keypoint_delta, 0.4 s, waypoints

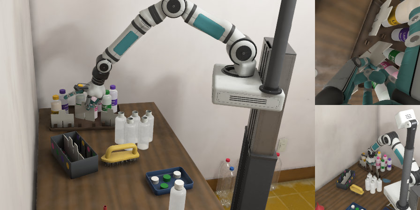R -287 746 1570, -31 95 10, 31 0 95, 3, tips 0 -2 145, 112 -36 129, 6 11 145, -6 11 145, 20 7 93. Base. Camera 854, 3 41 91, 100 -6 0

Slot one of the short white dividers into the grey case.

R500458495502501502498501494t500521483i500500500m494488492r507488492l500500500
